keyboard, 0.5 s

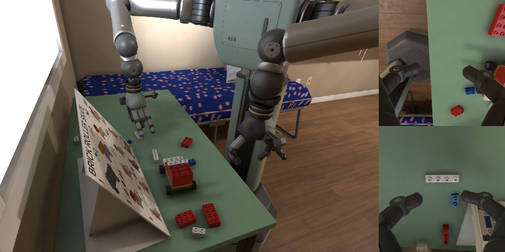R -194 470 801, 1 100 -2, 58 -2 -82, 51, tips 0 -36 133, 23 103 129, 0 33 133, -23 99 132. L 192 399 505, 0 100 0, -95 0 -32, 58, tips 0 38 136, 23 -100 131, 0 -37 137, -23 -98 133. Base. Camera 530, 3 50 86, 100 -5 0

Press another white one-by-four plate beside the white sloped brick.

R> f7 e4 z2 thumb 0 -1 -5 index 0 1 -1 middle 0 6 0 L> d58 r1 s9
